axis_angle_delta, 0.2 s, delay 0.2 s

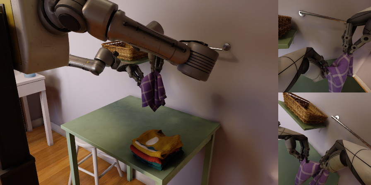R 570 -165 340, 2 6 -100, 95 32 4, 0, tips 18 46 135, 26 57 137, 6 56 135, -11 51 131. L 562 -84 261, -1 -69 -72, -100 6 -4, 0, tips 19 -51 131, 27 -63 136, 5 -58 135, -11 -54 131. Base. Camera -352 -831 662, 72 59 -36, 64 -77 0

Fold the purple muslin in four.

right position: 0.5 -0.1 0.3; rotation: -0.02 0.06 1.00 3.3; thumb: 0.4 3.1 -1.5; index: -0.5 -2.0 -0.9; middle: 0.0 -0.8 -0.4; ring: 0.0 0.1 0.0
left position: 0.1 -0.5 -0.1; rotation: -0.59 0.10 0.80 6.8; thumb: 0.2 -1.9 -1.0; index: -0.5 2.0 -0.8; middle: 0.1 0.7 -0.4; ring: 0.0 0.1 0.0
base: 0.0 0.0 0.0
